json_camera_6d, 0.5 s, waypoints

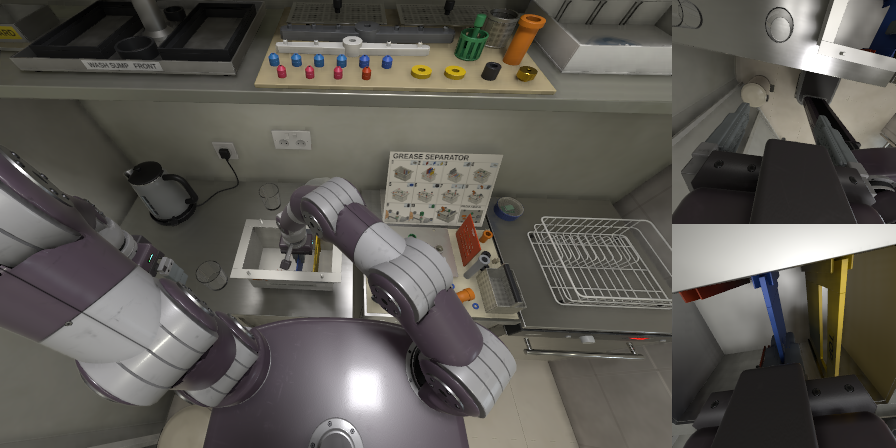R -120 114 874, -1 55 83, 100 4 -2, 8. L -390 121 573, 0 55 83, 100 2 -2, 94. Base. Camera 901, 0 -55 -83
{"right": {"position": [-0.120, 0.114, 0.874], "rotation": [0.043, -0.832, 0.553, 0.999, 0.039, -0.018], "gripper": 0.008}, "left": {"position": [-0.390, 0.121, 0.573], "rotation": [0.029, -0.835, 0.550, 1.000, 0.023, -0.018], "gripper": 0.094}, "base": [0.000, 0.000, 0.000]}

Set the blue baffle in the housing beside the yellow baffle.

{"right": {"position": [-0.118, 0.115, 0.875], "rotation": [0.043, -0.833, 0.552, 0.999, 0.039, -0.018], "gripper": 0.022}, "left": {"position": [-0.390, 0.121, 0.573], "rotation": [0.029, -0.834, 0.550, 1.000, 0.023, -0.017], "gripper": 0.094}, "base": [0.000, 0.000, 0.000]}
